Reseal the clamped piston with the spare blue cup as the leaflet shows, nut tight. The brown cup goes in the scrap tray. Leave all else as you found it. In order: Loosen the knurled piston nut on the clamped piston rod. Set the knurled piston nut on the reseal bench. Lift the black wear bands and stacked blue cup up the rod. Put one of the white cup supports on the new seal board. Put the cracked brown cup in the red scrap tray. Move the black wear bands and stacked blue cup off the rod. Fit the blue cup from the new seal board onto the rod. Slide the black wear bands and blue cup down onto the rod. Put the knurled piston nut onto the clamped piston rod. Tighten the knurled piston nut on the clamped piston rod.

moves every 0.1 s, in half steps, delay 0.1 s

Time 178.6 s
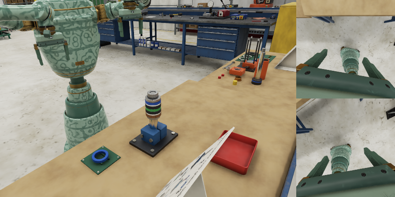C527 R385566483500600500420500440110e313508474 L473545532500600500419500441110e490505602

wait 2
B501500500
B503500501
R500500500 L500500500 B504499501
B505499501
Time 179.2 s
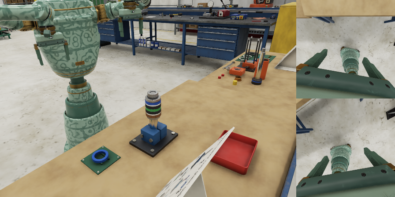C527 R386566482500600500420500440110e314508474 L474545532500600500419500441110e491505601

B506499502
L499498502 B507499502
B509498502
B510498502
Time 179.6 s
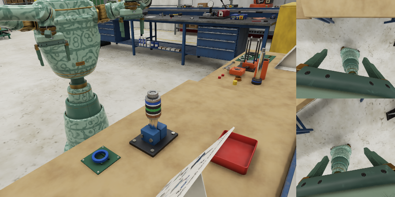C527 R388566480500600500420500440110e316508470 L476545530500600500420500440110e492505599

B511498503
B512498503
B513498504
B514498504
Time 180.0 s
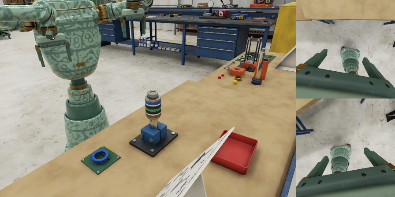C527 R391566476500600500421500439110e318508467 L478545527500600500420500440110e494505596

B516498504
B517497504
B517497505
B518497505
